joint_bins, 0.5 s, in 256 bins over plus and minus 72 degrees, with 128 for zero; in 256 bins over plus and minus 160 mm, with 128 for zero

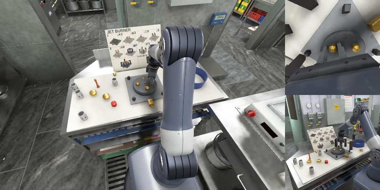R joints 8 41 77 0 61 111, 555 -70 68, 1 1 -100, -87 49 -1, 33. Torso joints 479. Base. Head -14 52. Camera 14 135 647, 60 -15 -79, -24 -97 0

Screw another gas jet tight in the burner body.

128 128 128 128 128 23 77 128 128 128 128 128 128
